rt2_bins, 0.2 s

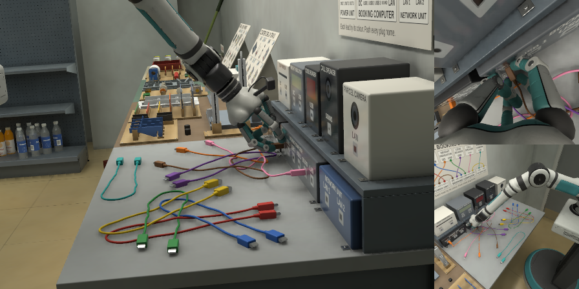R 730 384 54, 65 1 -76, -76 -1 -65, 38, tips 0 28 100, 22 -6 146, 17 23 147, -11 21 150, -22 -7 145. Base. Camera 522 -1011 379, 5 97 -23, 100 -6 -7

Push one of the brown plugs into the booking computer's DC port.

0 124 127 125 127 146 128 194 128 128 128 128 128 128 128 128 128 128 128 128 128 128 128 128 128 128
